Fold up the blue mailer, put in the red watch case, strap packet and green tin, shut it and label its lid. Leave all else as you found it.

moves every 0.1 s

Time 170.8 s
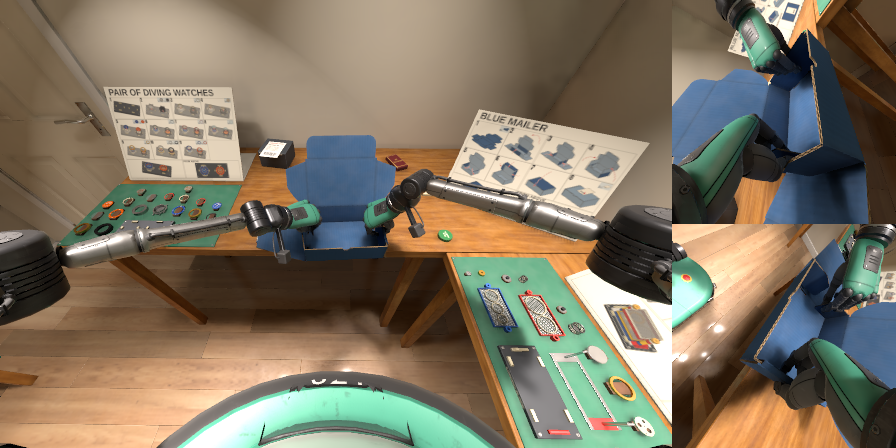C548 R530634354530593522404529504000t517539623i518559624m507545562r490543556l478542551e592557286 L476631360500591542411519459000t516458623i517447625m506455563r490457556l478458551e394561281 E500548

R503506500499499512500
R503508500499499512500
R504510500499499512500
R505510500499498512500
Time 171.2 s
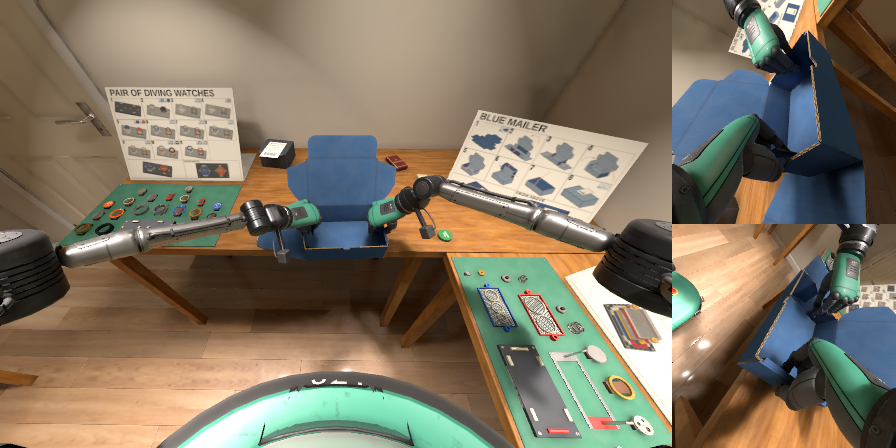C548 R530634355512597522401512502000t517536623i519554623m506547562r490543556l478542551e595559284 L477631361501591542411519460000t515458623i517447625m506455563r490457556l478458551e395561282 E500548

R505511501499499511500t502527488i502481490
R505512501
R505512501
Rt502529487
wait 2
L501504501
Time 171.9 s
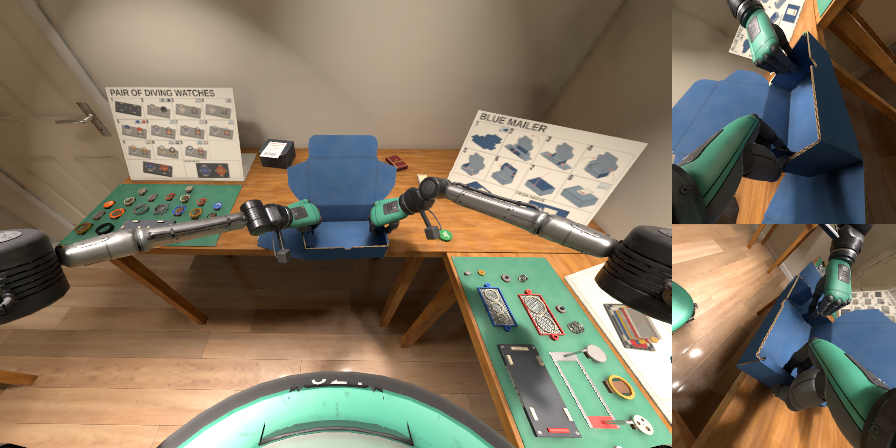C548 R530634355506597522400506501000t517535624i517553622m506547562r490543556l478542551e596561282 L477630361501591542411520460000t515458623i517447625m506455563r490457556l478458551e395561282 E500548

L500505499
L500507498
L500507497
hold
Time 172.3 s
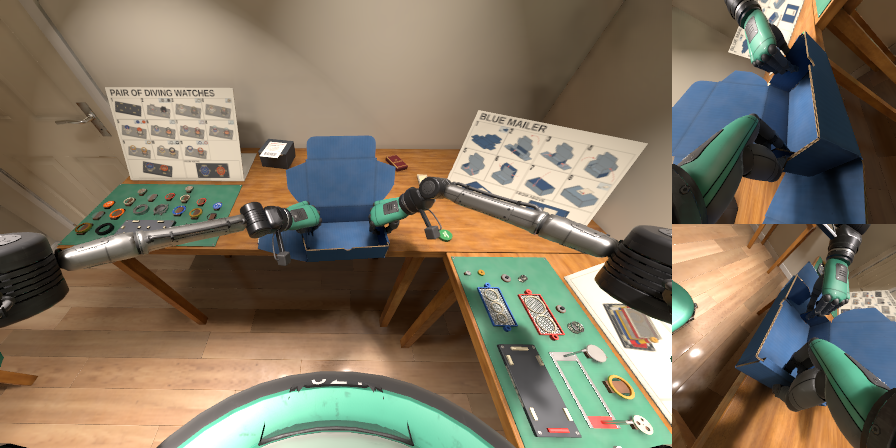C548 R530634355506597522400506501000t516535624i517553622m506547562r490543556l478542551e596561282 L476632360501591542411520460000t515458623i517447625m506455563r490457556l478458551e394562281 E500548

L501504500
hold
hold
L501505501
L501507500
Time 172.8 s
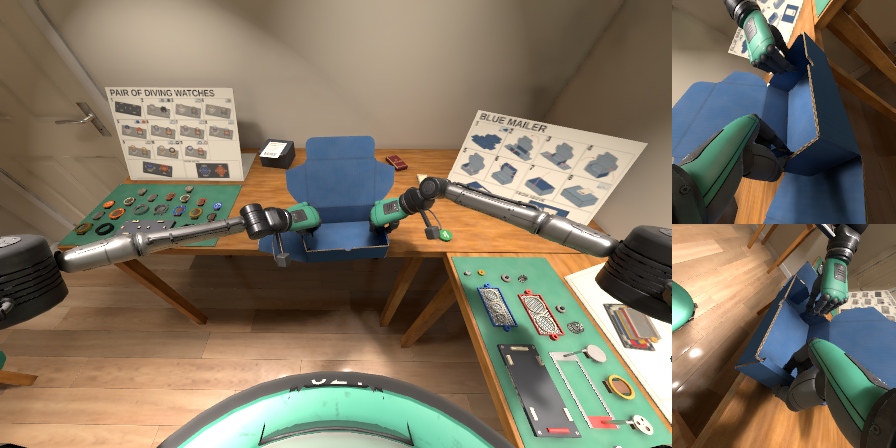C548 R530634355506597522400506501000t516535624i517553622m506547562r490543556l478542551e596561282 L476632360501590543411520460000t515458623i517447625m506455563r490457556l478458551e394562281 E500548

L501508500
L502508499
L502508500
L502509499
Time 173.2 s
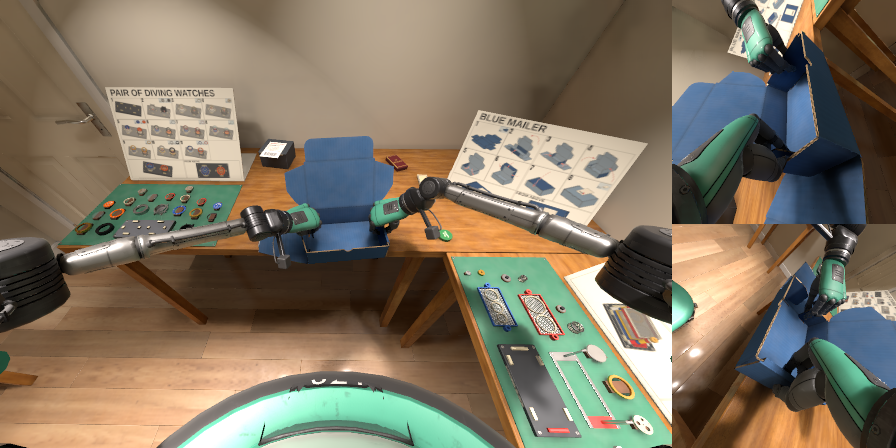C548 R530634355506597522400506501000t516535624i517552622m506547562r490543556l478542551e596561282 L477633359501590543411520460000t515458623i517447625m506455563r490457556l478458551e394563281 E500548

hold
hold
Rt502527489i503486493
R504513501t501523491i502490495 Lt509473486i506526486
Rt501520493i501492497
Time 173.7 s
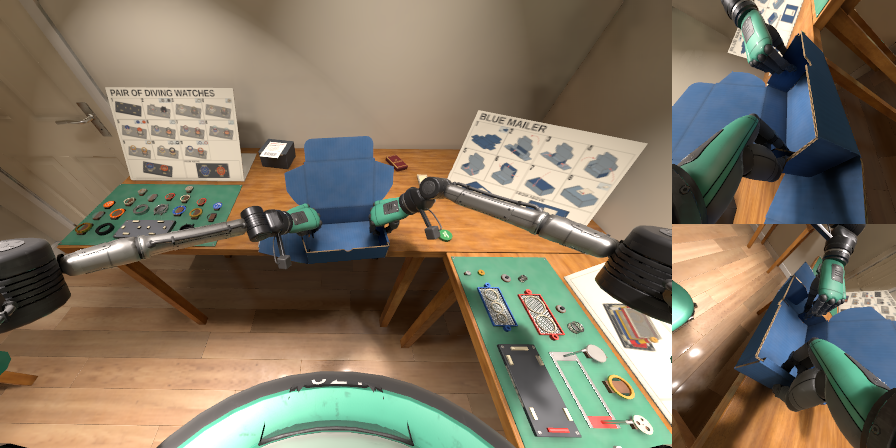C548 R530634356506597523400506502000t516535624i519553622m506547562r490543556l478542551e596561282 L477633359501590543411520460000t515458623i516446625m506455563r490457556l478458551e394563280 E500548

R504514501t501518494i499494497
Rt501517495i500495498
R503514501t501516495i500496498
R503515502t501515495i500497499
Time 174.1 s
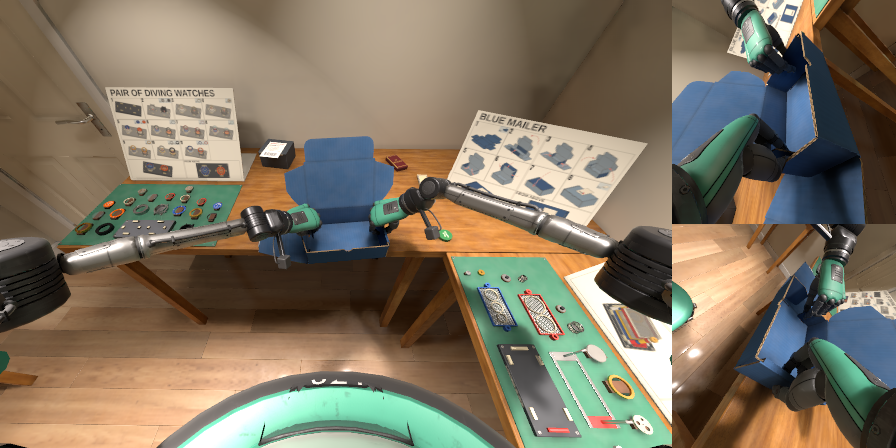C548 R530634356506597522400506502001t516533624i517553622m506547561r490543556l478542551e596561282 L477633359501591543411520460000t515458623i516447625m506455563r490457556l478458551e394563281 E500548

R503516501t500515495i500498499 L501508500
R504517501
R504518501i500499500
R504519501t501515496
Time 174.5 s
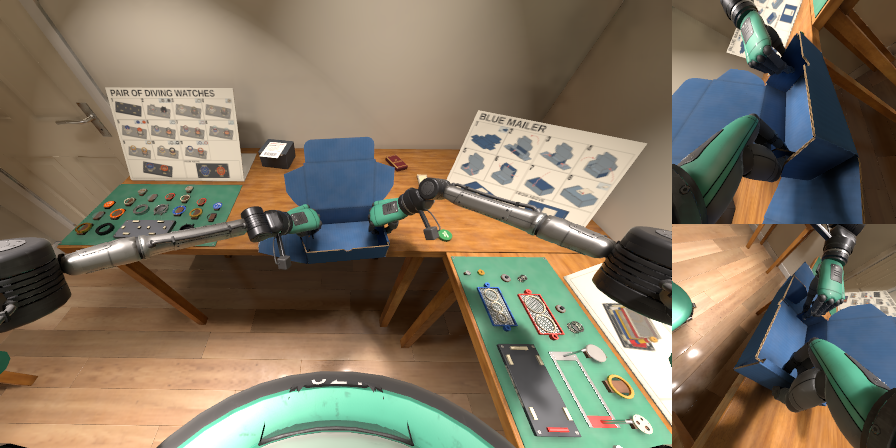C548 R529634356506597523400505502002t516532624i517553622m506546560r490543556l478542551e595562283 L477634359501591542411520460000t515458623i516447625m506455563r490457556l478458551e394563281 E500548

R504519501
R504519501
hold
hold
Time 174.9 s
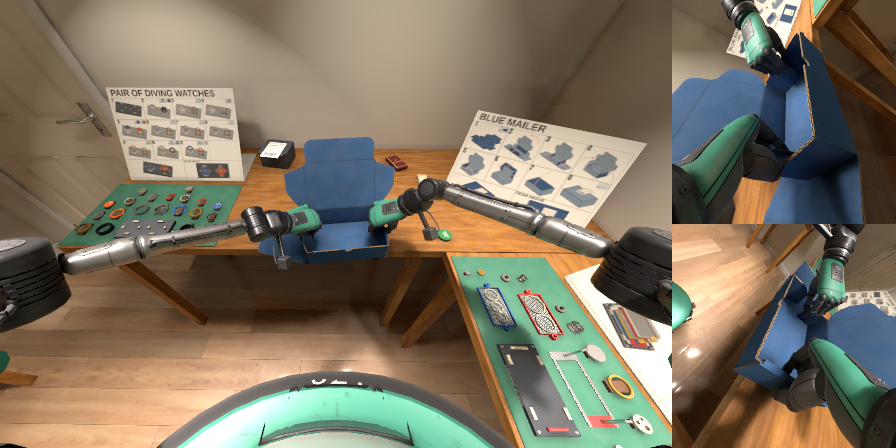C548 R529635356506597523400505502004t516531625i517553623m507545559r490543556l478542551e595562283 L477634359501591542411520460000t515458623i516447625m506455563r490457556l478458551e394563281 E500548

Rt501516495
Rt502524492i501492496m500499504l501499501
Rt503533486i503484491
Ri503484492
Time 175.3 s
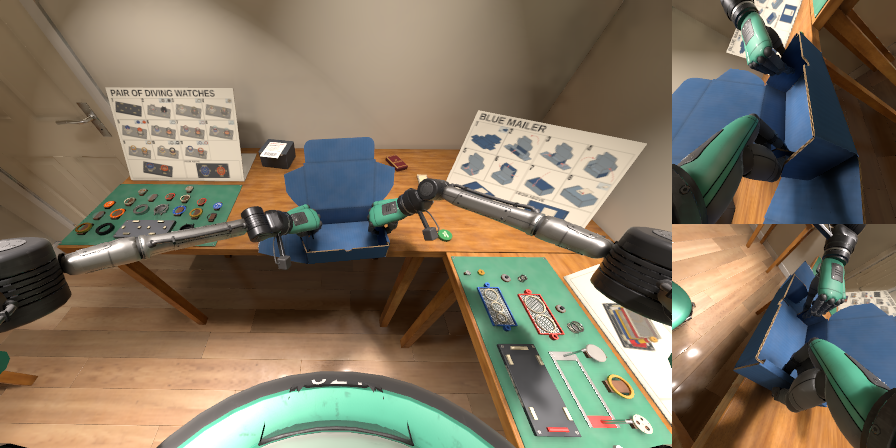C548 R529635356506597523400506502002t515531625i518550621m507545559r490543556l478541551e595562283 L477634359501591542411520460000t515458623i516447625m506455563r490457556l478458551e394563281 E500548

R506518501t503533486
Rl500501499
hold
Rm500500503
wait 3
R506519501t503531487i502489494
R506520501t503529488i502491495
R506521501t503528489i502492496
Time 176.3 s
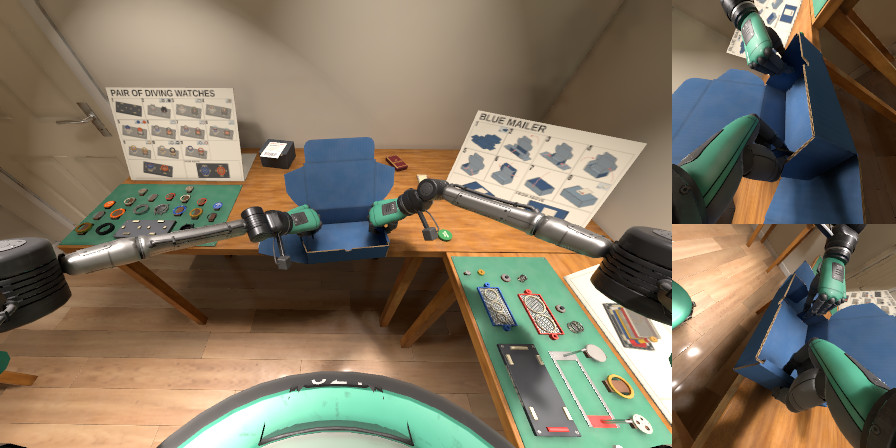C548 R529635356506597523400506502001t516531625i518549621m507546559r490543556l478542551e595562283 L477634359501591542411520460000t515458623i516447625m506455563r490457556l478458551e395563281 E500548

R506522502t502528490
R506523502t502527490i500493497
hold
R506524502i500494497
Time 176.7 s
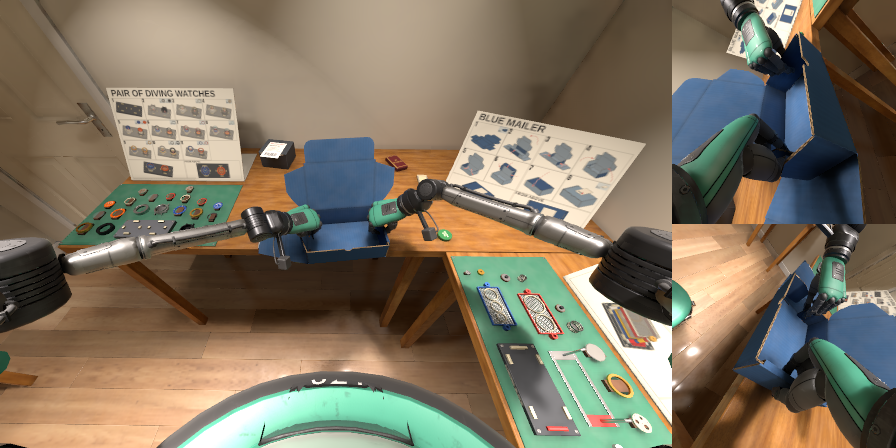C548 R529635357506597524400506502002t516531625i518549621m507546559r490543556l478542551e595562284 L477634359501590543411520460000t515458623i516447625m506455563r490457556l478458551e395563281 E500548

Rt502526490i501494497
hold
R506523502t502526491
hold
Ri501495498
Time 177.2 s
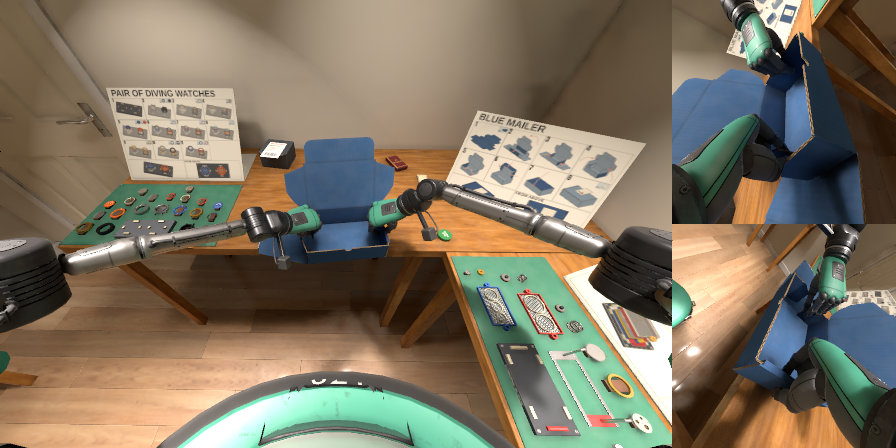C548 R529635357506597524400506502002t516530624i518549620m507545559r490543556l478542551e595562284 L477634359501590543411520460000t515458623i516447625m506455563r490457556l478458551e395563281 E500548

hold
L501502504
hold
hold
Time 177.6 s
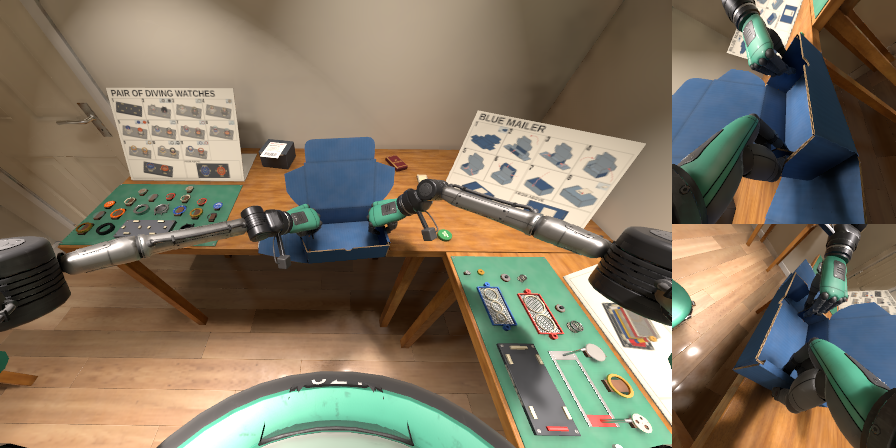C548 R529635357506597524400506502002t515530624i518549621m507545558r490543556l478542551e595562284 L477633359501591542411520460000t516458623i516447625m506455563r490457556l478458551e394563282 E500548

L501505504
L501502504
hold
L501503504
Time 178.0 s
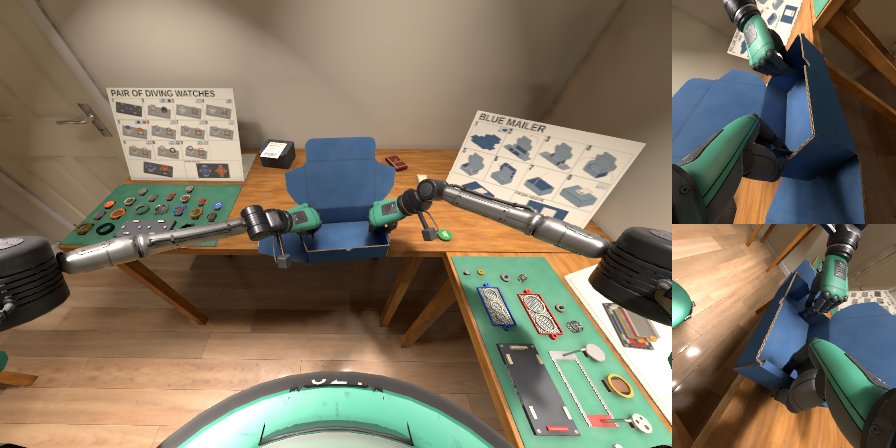C548 R529635357506597524400506502002t515530624i518549621m507545558r490543556l478542551e595562283 L477632359501591542411519460000t516458623i516447625m506455563r490457556l478458551e394563282 E500548

hold
hold
R505522501t503532487i502489494 L500507503t504486494i503514494
R505521501t503533486i502488493 L500509502t500501500i500501500
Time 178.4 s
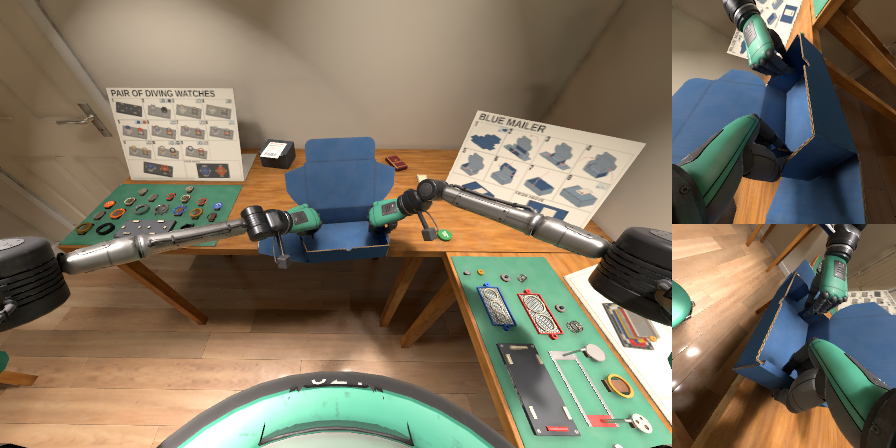C548 R529635357506597524400506502002t515530624i518548620m507545558r490543556l478542551e595562283 L476633359501591542411520460000t515459623i517446625m506455563r490457556l478458551e394563281 E500548

Rt503534486 Lt500501500i500499500
R506521501 Lt500501500i499498500
R506520500 Lt501501500i499498500
L501501504t501502500i499498500
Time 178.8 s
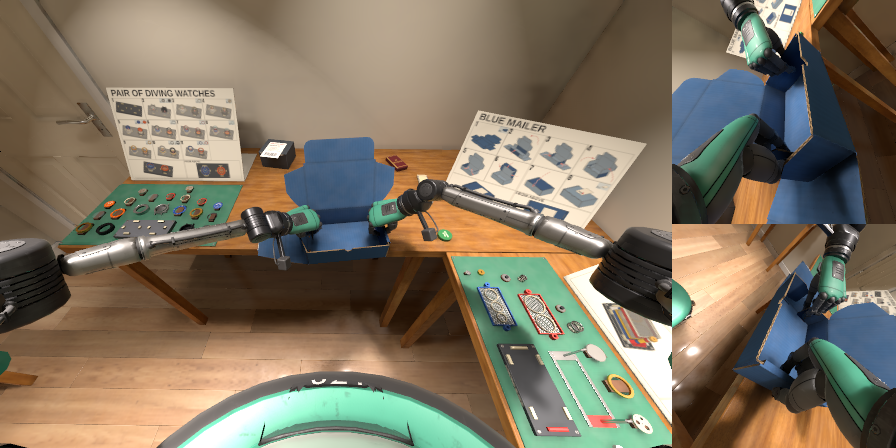C548 R529635357507597524400506502001t515530624i520548620m507546559r490543556l478542551e595562283 L476634359501591542411519460000t514461623i516444625m506455563r490457556l478458551e394563281 E500548

L501487504t502508500i499494499m500502503r500501504l500501503
L502471503t501510501i499494500m500502505
L506461500500499500500t501509501m500501508r500502507l501502506
R502519499497499502500 L512463495501498500500t500506501r500500504l501501503
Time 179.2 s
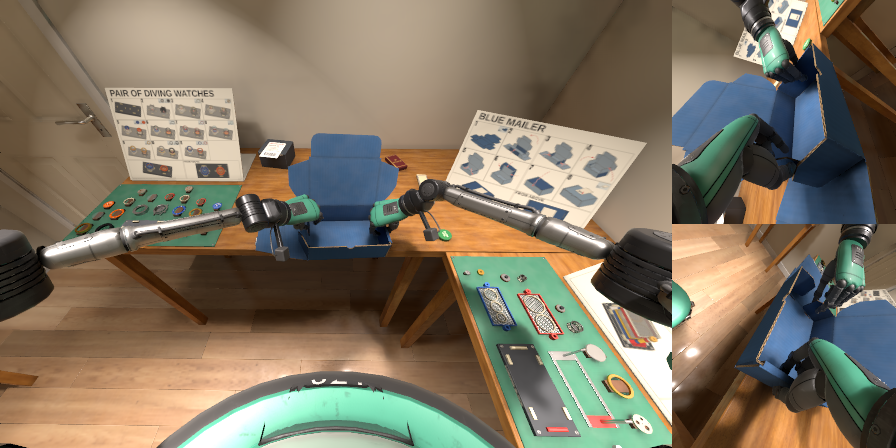C548 R530635356505597523400505502000t516533624i520550621m507545558r490543556l478542551e595562282 L477622358500591543411519459008t516471624i515438625m506457570r490459562l478460556e391559280 E500548

L527478482502496499500t499500500m500499504r500499503
L541493469503493498500t500498500m500500502r500500502l500500502
L551501462504491498500t500497500m500500502e521537496
L553501462505490498500m500500502
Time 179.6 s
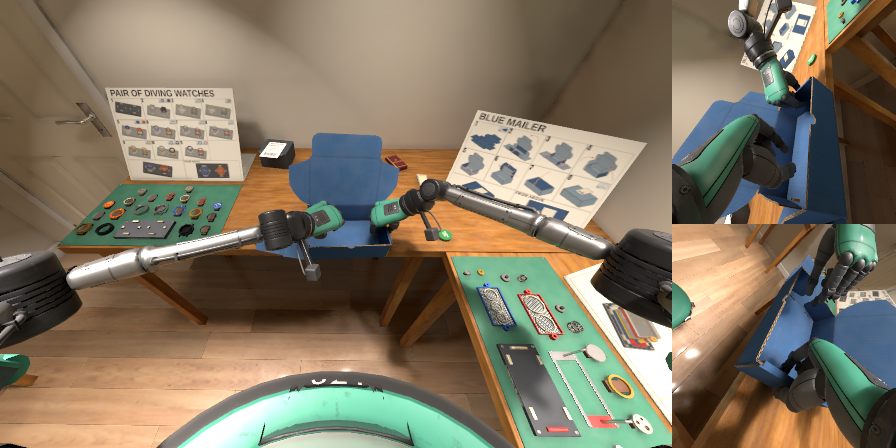C548 R530635357505597523400504502000t515533624i520550621m507545558r490543556l478542551e595562282 L493618345498588547416523452007t515469625i515437625m507457573r490459564l478460558e395568279 E500548

L553501462505491498500r500501501l500500502
L552504462504491498500
L550514469503492498500r500501501
L547526478502494498500e546530495
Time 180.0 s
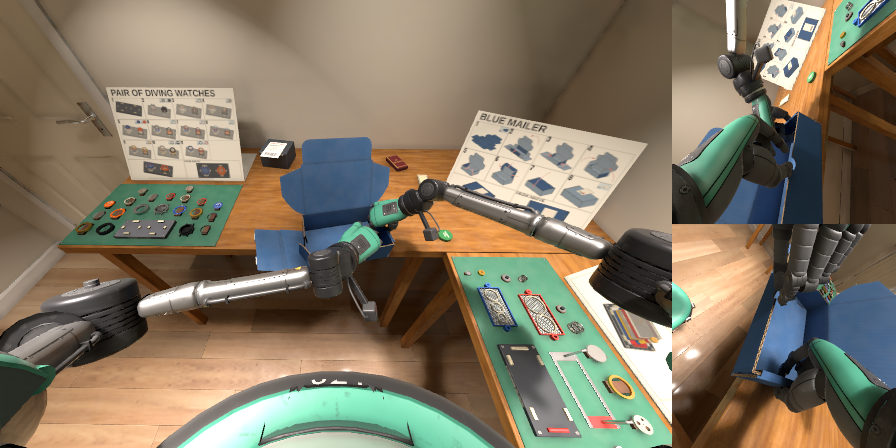C548 R530635356505597523400505502000t514533624i520550621m506545558r490543556l478542551e595562283 L514620330495586551423529443005t513467624i515437625m507457574r490460566l478460560e411583277 E500548

L535533494t505503501e535519497
L521530509501499500500t501501500e523509500
L508520518
L502509518
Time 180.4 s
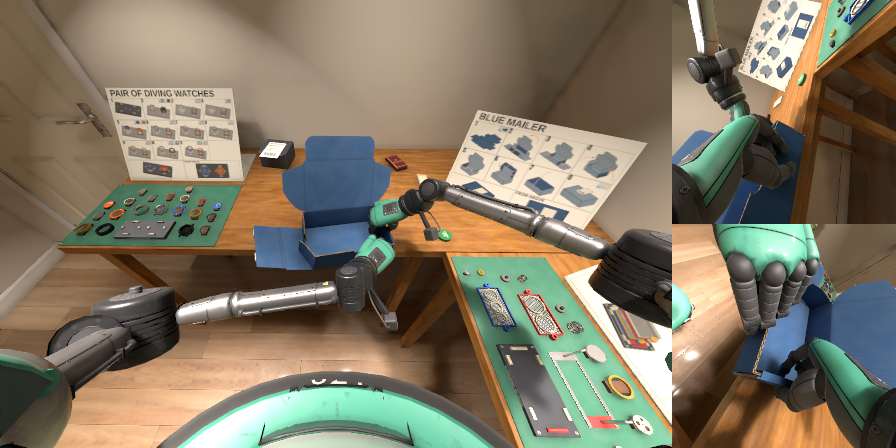C548 R529635356504597522400504502000t514534624i520551621m506545558r490543556l478542551e594562282 L521629332494585552424530442006t516469624i515438625m507457574r490460566l478460560e421588277 E500548

L499502513
hold
hold
R502516499 L500501501i499496501
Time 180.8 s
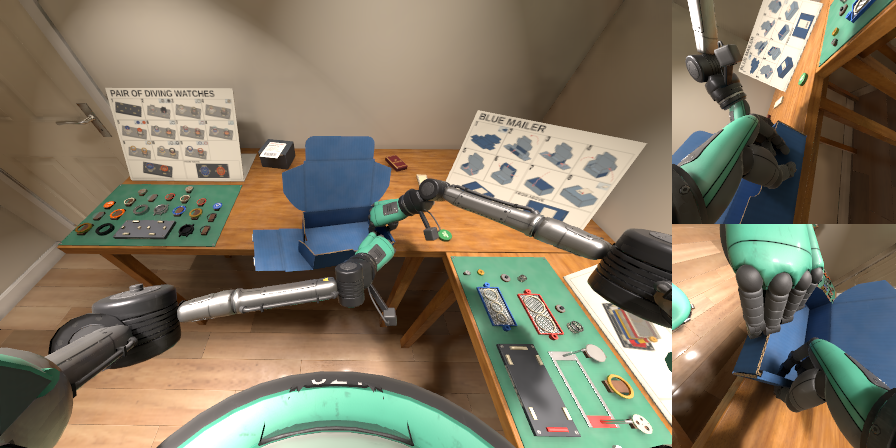C548 R529635356504597522400504502000t514534624i520551621m506545558r490543556l478542551e594563283 L521629334495585552424531442005t515469624i516440624m507457574r490460566l478460560e422588277 E500548

R502514499 L501500496
R502511499 L503499492i499496501
R501509498 L503497490i500499501
R500509499499504498500 L499492489
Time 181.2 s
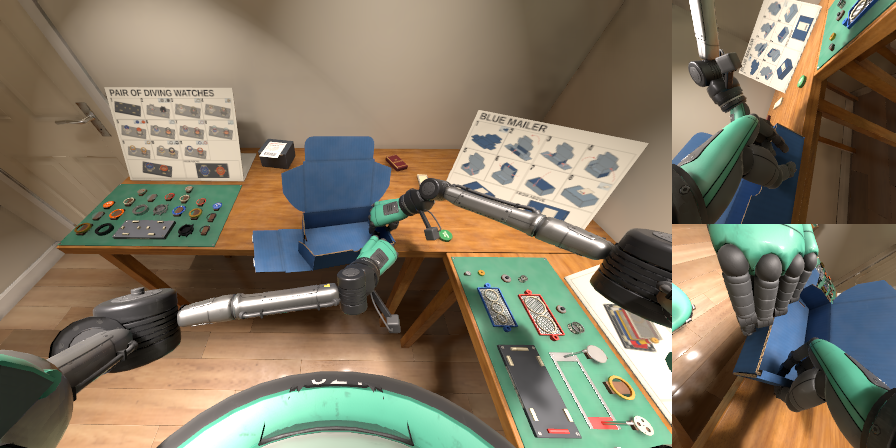C548 R529635356504597522400504502000t514534624i520551621m506546559r490543556l478542551e595562282 L522628329494585552424530442007t516469624i515436626m507457574r490460566l478460560e422589276 E500548

R499508499499508496500 L495487487i500501500
R498507499498510495500 L492485487
R498507499498510495500 L491485488
R498506499498510495500 L491484488
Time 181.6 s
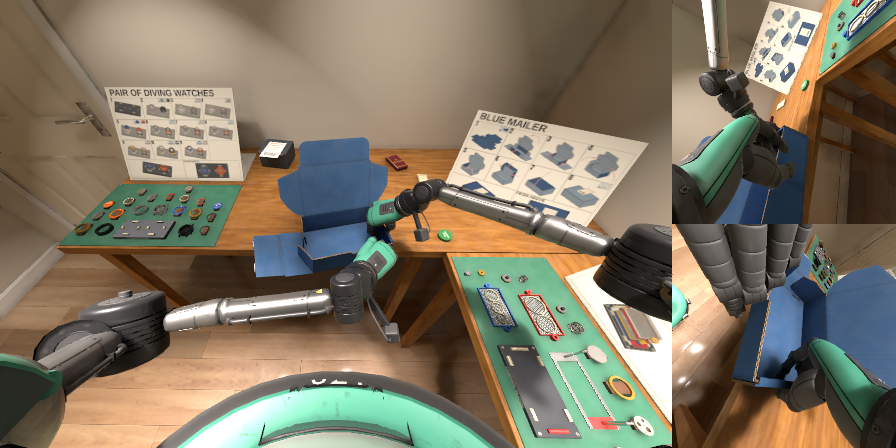C548 R529635355514597520402511515000t512534624i520551621m507546559r490543556l478542551e595561282 L519622324494585552424530442007t515469624i515437626m507457574r490460566l478460560e418589274 E500548

R499506499499510495500 L491485489
R500506499499507496500 L495490493
hold
Rt508530487
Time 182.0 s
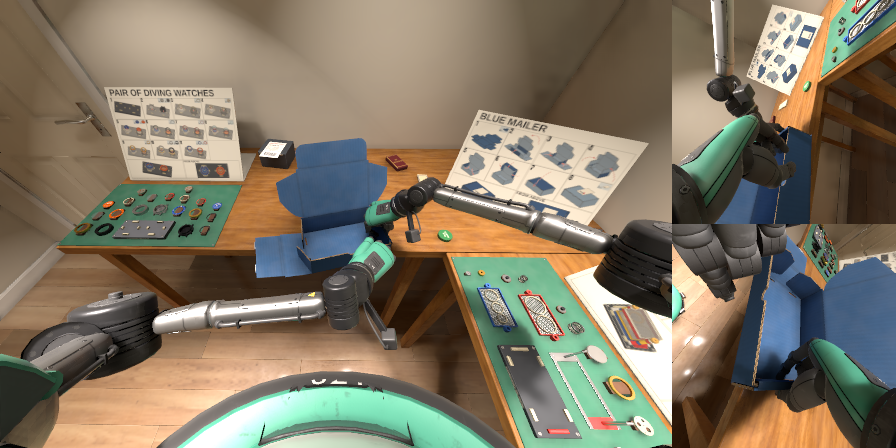C548 R529635355519596519404515522000t511534624i520551621m507546559r490543556l478542551e595560283 L517618321494585552424530442007t515469624i515437626m507457574r490460566l478460560e416588273 E500548

R501505499
hold
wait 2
L500502501
hold
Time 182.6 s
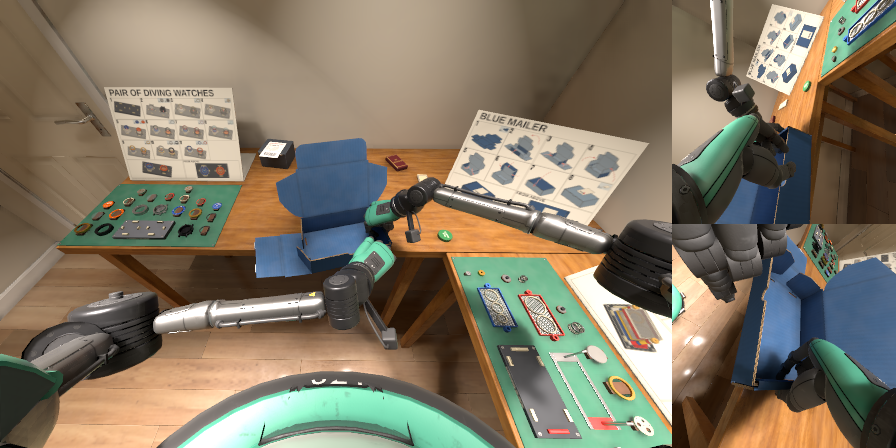C548 R529635355519596519404515522000t512534624i520551621m507546559r490543556l478542551e595560283 L517618321494585552424530442007t515469624i515437626m507457574r490460566l478460560e416588273 E500548

hold
Rt509530487i500485493 L500500501
hold
hold
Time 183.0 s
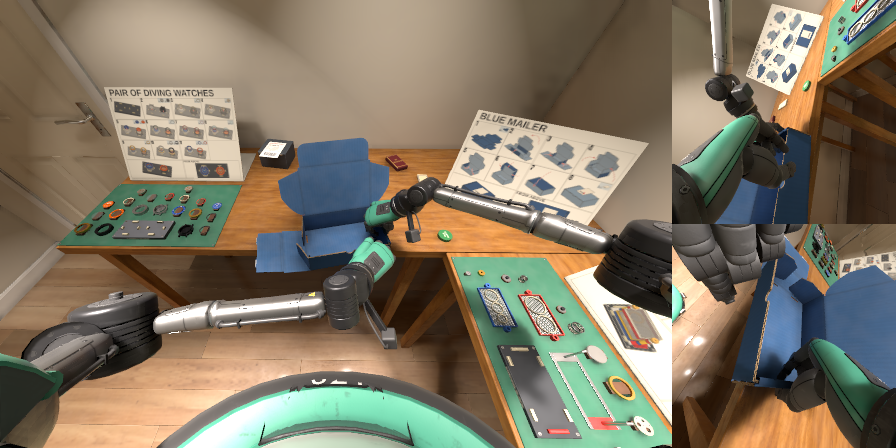C548 R529635355520596518404515522000t512533624i517551621m506546559r490543556l478542551e595560283 L517619321494585552424530442007t515469624i515437626m507457574r490460566l478460560e416588273 E500548

L479506497497497500500e483496495
L457512493494493499500e465492486
L443516491493492499500e455489479
L443516493493492499500e456486477
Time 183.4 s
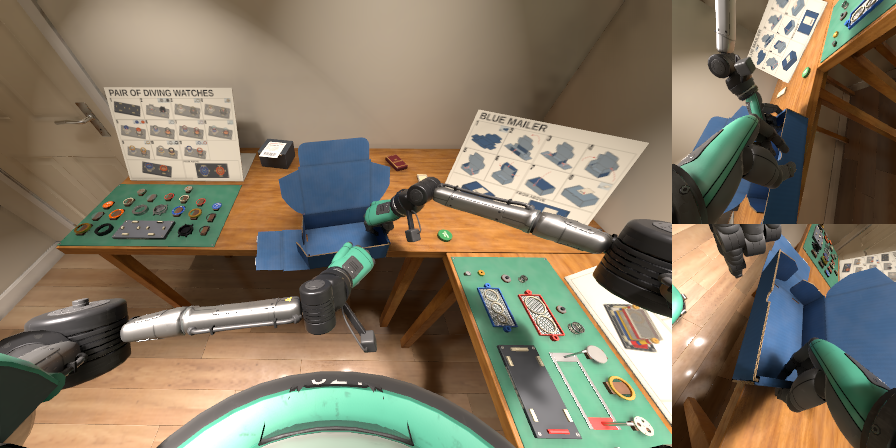C548 R529635355519596518404515522000t512533624i517551621m506546559r490543556l478542551e594559283 L503623319492588546429527435007t515469624i515437626m507457574r490460566l478460560e404585269 E500548

L449519504495495500500
L457520515497498500500
L469515523498504500500
L479507524499508500500
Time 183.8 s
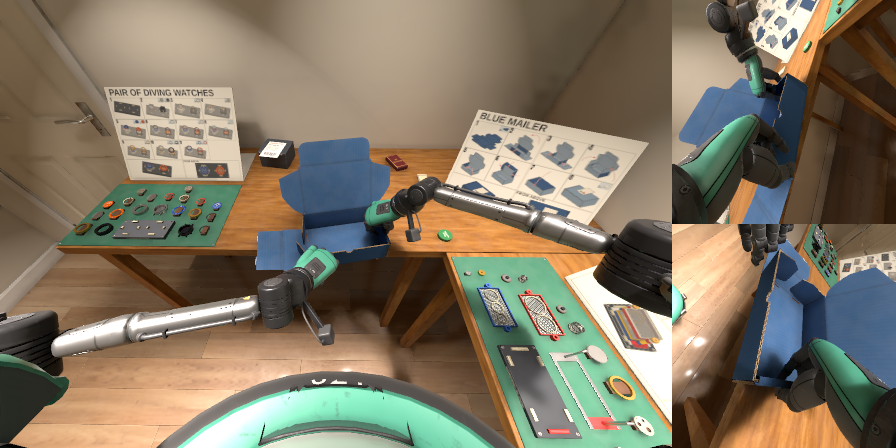C548 R529635355519596518404515522000t512533624i517551621m506546559r490543556l478542551e594559283 L485630322491591541431524432007t515469624i515437626m507457574r490460566l478460560e391578263 E500548

L486501524500511500500
L488500522500511500500
L489500522500511500500
L490500520500511500500
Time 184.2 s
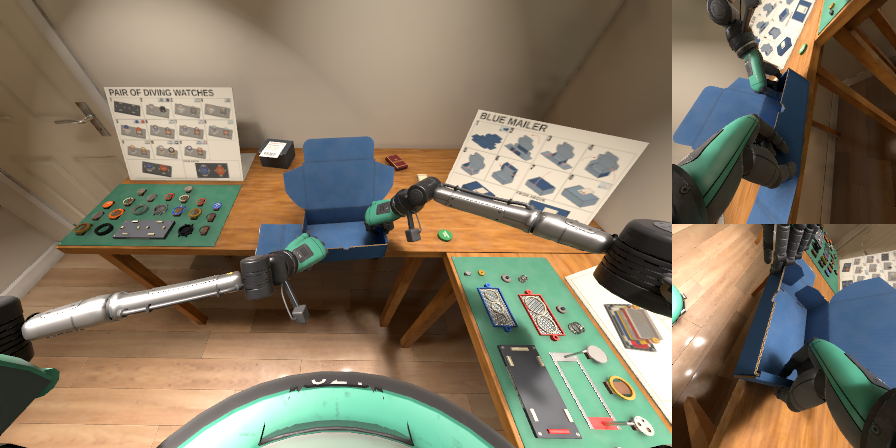C548 R529635355520596518404515522000t513533624i517551621m507546559r490543556l478542551e595559283 L480630331497590543421524444006t515469624i515438626m507457574r490460566l478460560e387571265 E500548

L494500513
hold
L500500500
Li500499499
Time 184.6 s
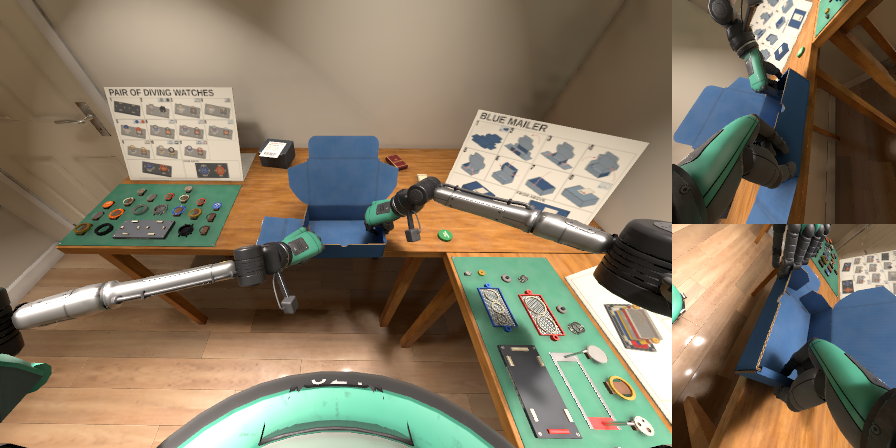C548 R529635355520596518404515523000t513534624i517551622m507546559r490543556l478542551e595559283 L479630335500590543418524448007t515469624i515438626m507457574r490460566l478460560e386568266 E500548

hold
L488499497498502501500i500499500
Rt506531487i503485492 L466495491495506503500i500500501
L450493498495507503500
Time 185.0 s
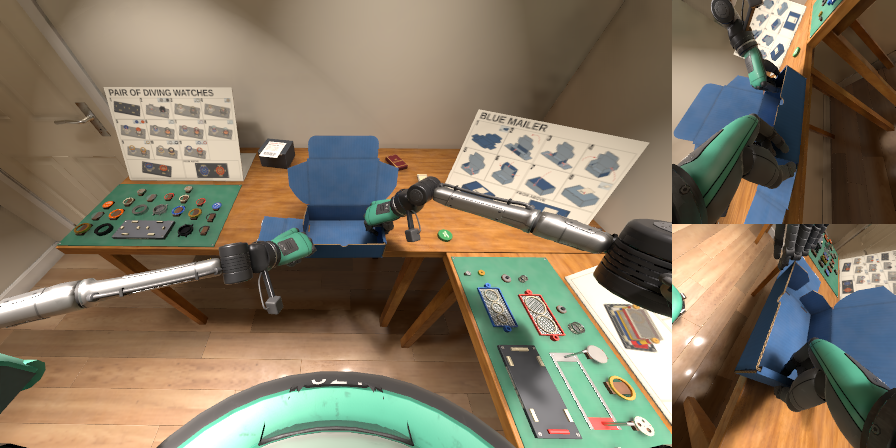C548 R529635355520596518404515523000t513534624i517551622m507546559r490543556l478542551e594559283 L473629333499592540416521451007t515469624i515437625m507457574r490460566l478460560e381564264 E500548

L449496517497504502500
L467500533e496477509
L494502538499500500500e510492523
L518502532
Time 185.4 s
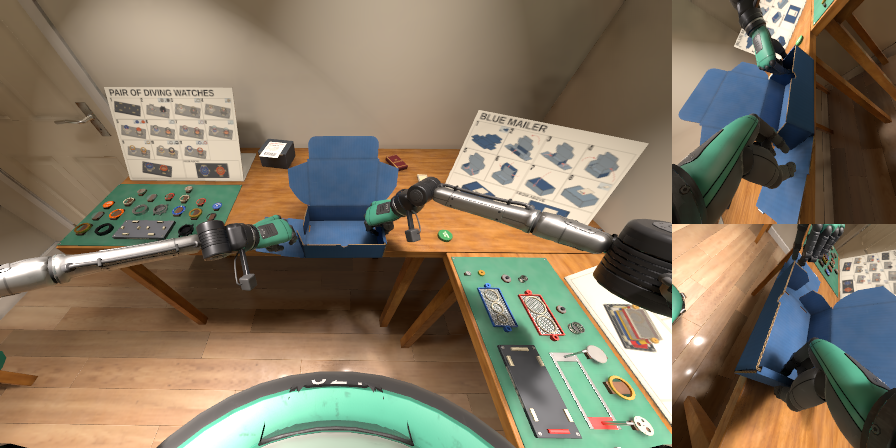C548 R529635355520596518404516523000t513534624i518551621m507546560r490543556l478542551e595560283 L461629344500593538414519453007t515469624i516438626m507457574r490460566l478460560e379554266 E500548

L530503522
L533502513
Rt505530487i503484492 L534501504
L521487500499501500500t499505500i499494499
